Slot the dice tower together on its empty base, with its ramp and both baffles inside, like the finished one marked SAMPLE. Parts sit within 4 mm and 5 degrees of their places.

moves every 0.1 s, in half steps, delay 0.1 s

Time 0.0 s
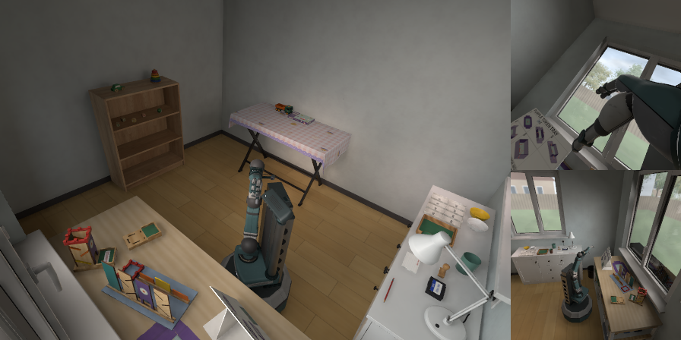C534 R519700492498554416486417447096t515488623i521606624m504606625e524780581

hold
R500498500
R500492500e500492500
R500484500e501484502
R500474500e501474504
R500468500e501466502
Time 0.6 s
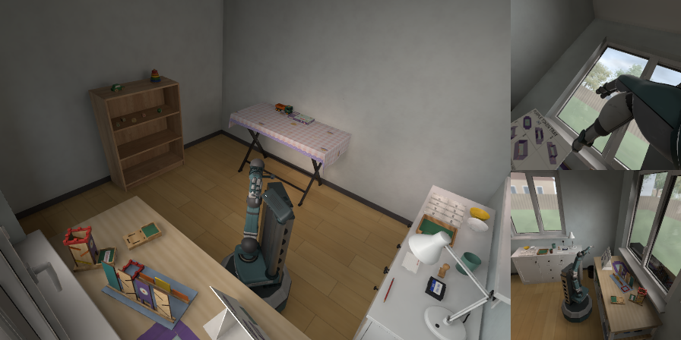C534 R519698492498554416486417447096t515488623i521606624m504606625e524777580

R500460500e500460500
R500454500e500456494
R500446500e499452481
R500448500e498454484
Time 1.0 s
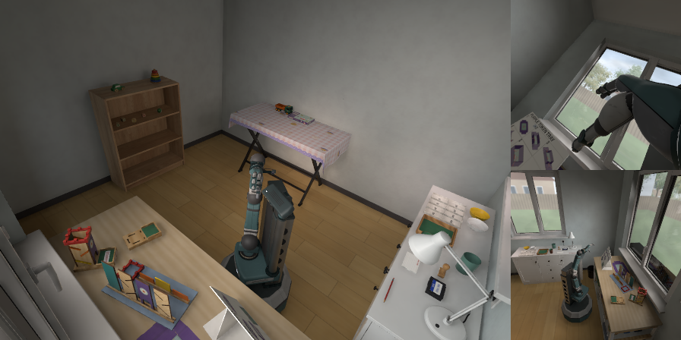C534 R519689492498554416486417447096t515488623i521606624m504606625e524768578

R500452500e499456492
R501456502e500456500
R500456500e500456500
R500456500e500456500
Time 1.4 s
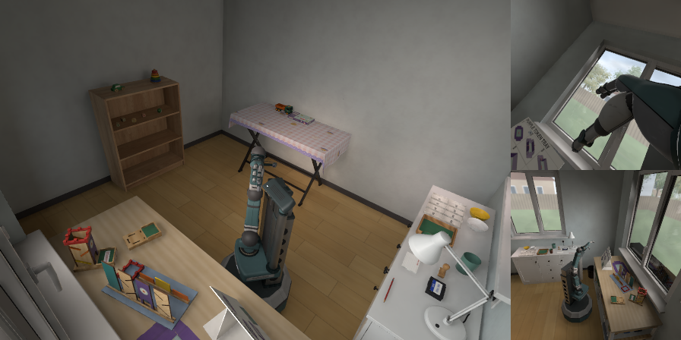C534 R520679492498554416486417447096t515488623i521606624m504606625e523759577

R500458500e500458504
R500458500e501458502
R500458500e501458502
R499460498e501458504
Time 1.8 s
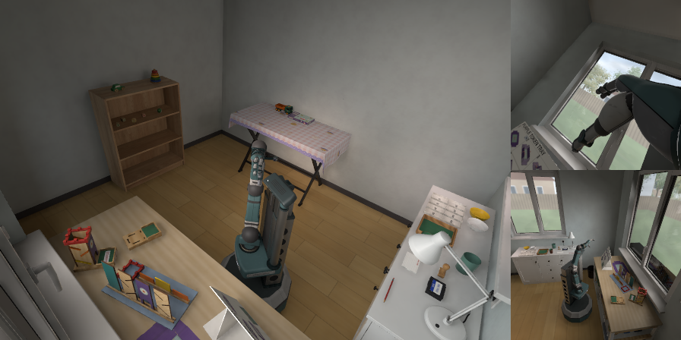C534 R520670492498554416486417447096t515488623i521606624m504606625e523750577

R500456500e500456500
R501456502e500456500
R500458500e501458502
R500456500e499458498
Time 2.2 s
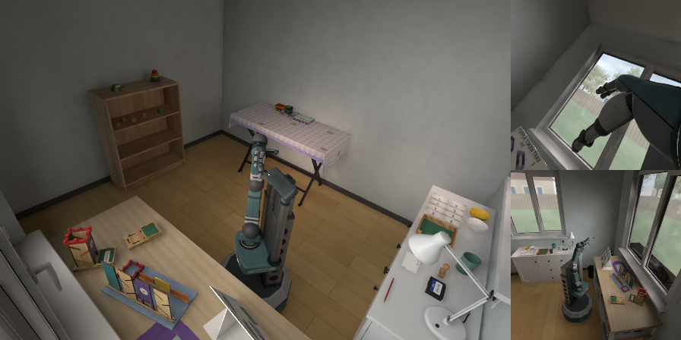C534 R520661491498554416486417447096t515488623i521606624m504606625e523741578

R500456500e500456500
R500456500e499456498
R501456502e501458502
R500456500e500456500
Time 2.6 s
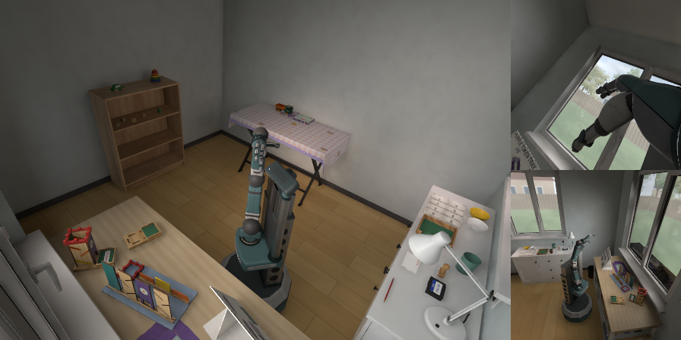C534 R520653492498554416486417447096t515488623i521606624m504606625e523734577

R499458498e500456506
R500454500e500456500
R500454500e500456500
R500458500e501456504
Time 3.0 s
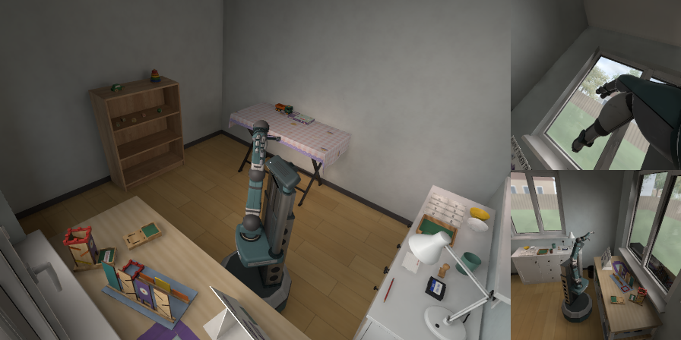C534 R520643492498554416486416447096t515488623i521606624m504606625e523723577

R500458500e501458504
R499456503e500458500
R500458500e500458500
R500458500e501458502
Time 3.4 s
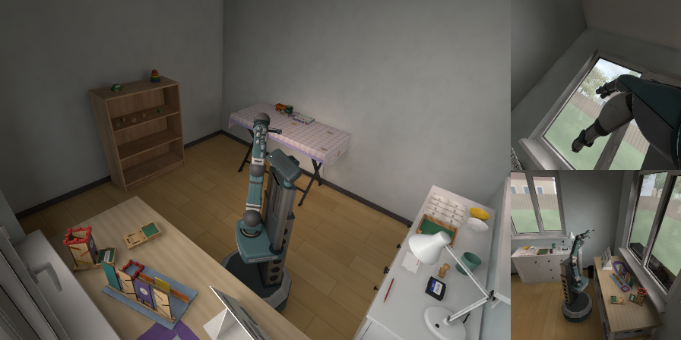C534 R519634491498554416486417447096t515488623i521606624m504606625e523714578

R500456500e500456500
R500458500e500456504
R500464500e502460514
R501470502e503464523
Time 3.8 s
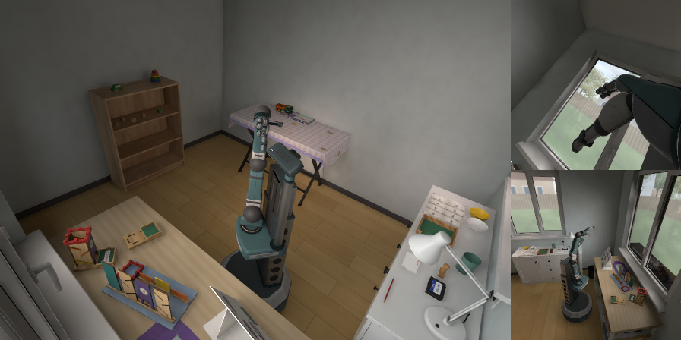C534 R519625491498554416486417447096t515488623i521606624m504606625e524705579

R501480502e502474516
R500488500e500488504
hold
hold
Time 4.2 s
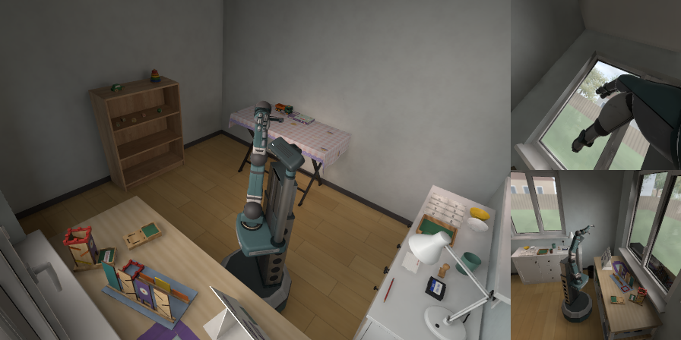C534 R520622491498554416486417447096t515488623i521606624m504606625e524702581

hold
hold
R500494500e500494500
R500484500e500484500
R500476500e500476500
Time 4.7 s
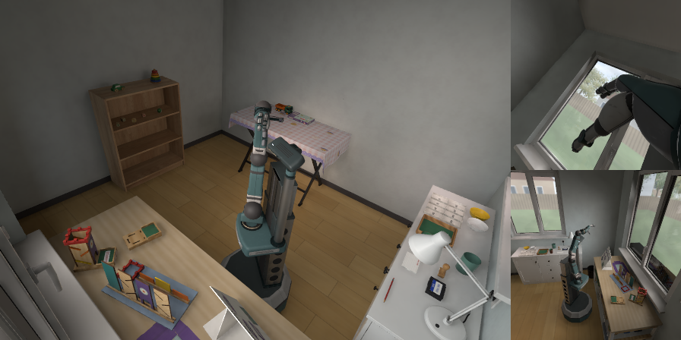C534 R520621492498554416486417447096t515488623i521606624m504606625e524700581

R500468500e500468500
R500462500e500462500
R500454500e500456494
R500448500e497454482
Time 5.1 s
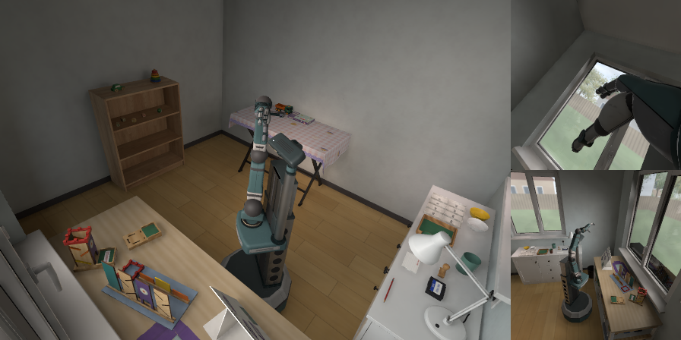C534 R520614492498554416486417447096t515488623i521606624m504606625e524693580

R500448500e498454484
R499452498e499454492
R500452500e500454496
R500454500e500456500
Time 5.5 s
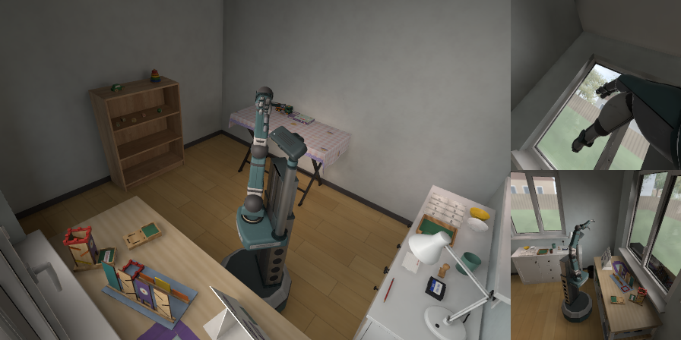C534 R519603491498554416486417447096t515488623i521606624m504606625e523683577

R500456500e501456502
R501456502e500456500
R501456502e501458502
R500456500e500456500
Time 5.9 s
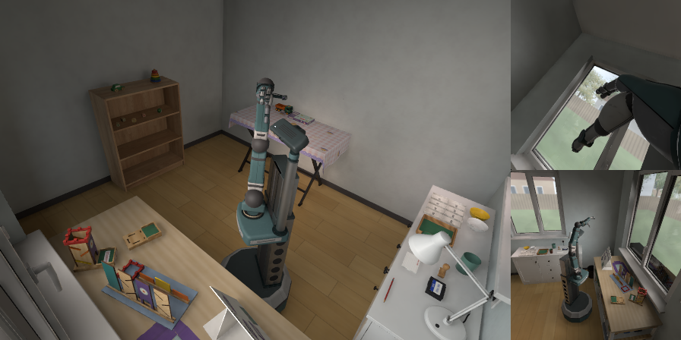C534 R520594492498554416487417447096t515488623i521606624m504606625e523674577

R500456500e501456502
R500454500e499456498
R500456500e501456502
R500456500e500456500
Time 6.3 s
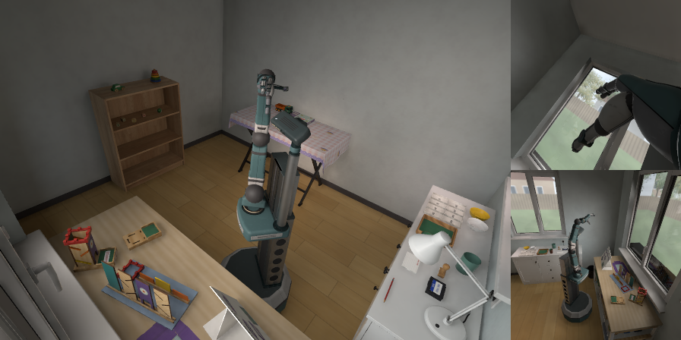C534 R520586492498554416486417447096t515488623i521606624m504606625e523667577

R500456500e501456502
R500454500e499456498
R500458500e501456502
R500460500e500458506
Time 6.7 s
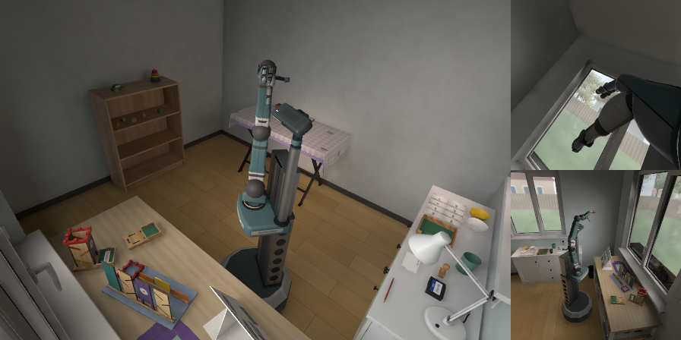C534 R520577491498554416486417447096t515488623i521606624m504606625e523658577

R500458500e501458502
R500454500e500456496
R500454500e500456496
R500456500e500456500
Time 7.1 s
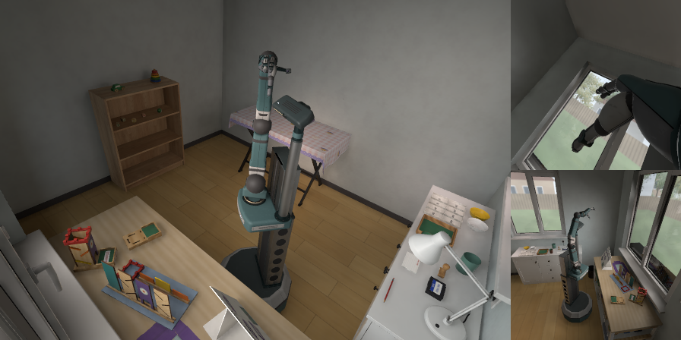C534 R520567491498554416486417447096t515488623i521606624m504606625e523647577

R499458503e500458504
R500460500e500458506
R500458500e500458504
R500456500e500456500
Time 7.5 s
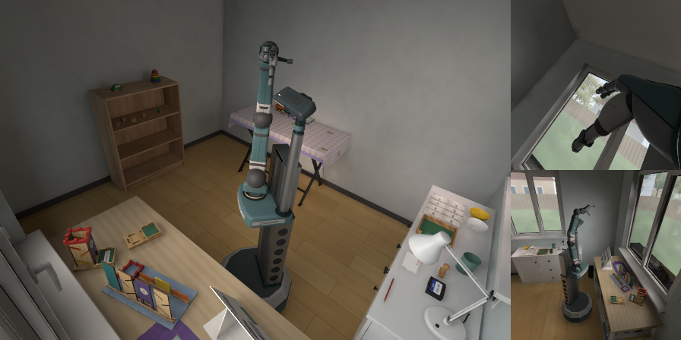C534 R519559492498554416486417447096t515488623i521606624m504606625e523640578

R500456500e500456500
R500456500e500456500
R500458500e500458504
R500464500e502460514
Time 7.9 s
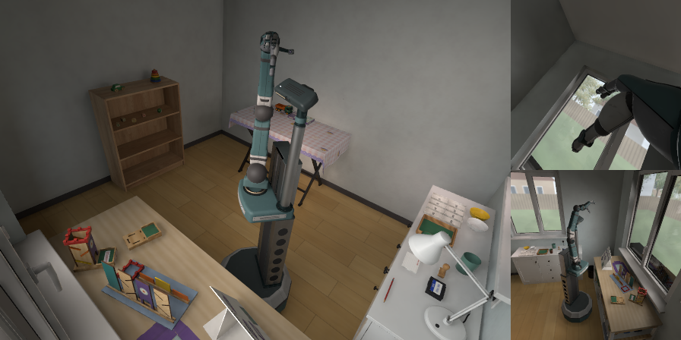C534 R520549491498554416486417447096t515488623i521606624m504606625e523629578

R500470500e503464523
R499478503e502474514
R501488502e500488504
R500496500
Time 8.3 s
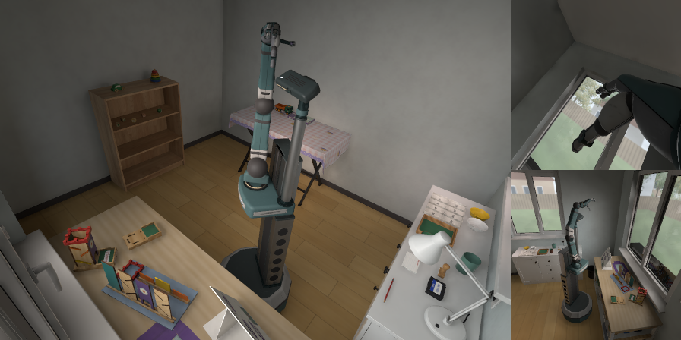C534 R519544492498554416486417447096t515488623i521606624m504606625e524623581

hold
hold
hold
R497504497502502499500t500505501i500495501m500495500
hold
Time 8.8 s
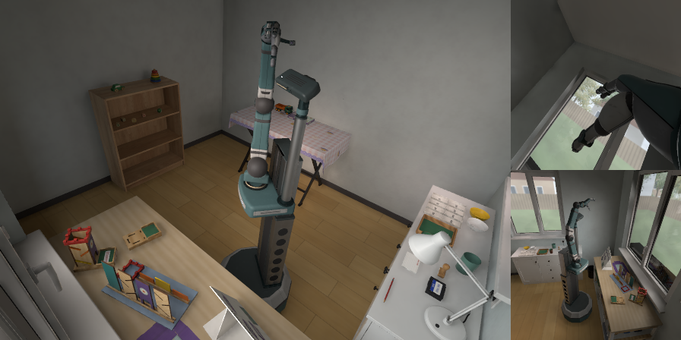C534 R519543492498554416486417447096t515488623i521605624m504606625e524623581

Ri500493501m500495500
Rt500506500i500495500m500495500
Rt500506500i500495500m500495500
Rt500506500i500496500m500495500
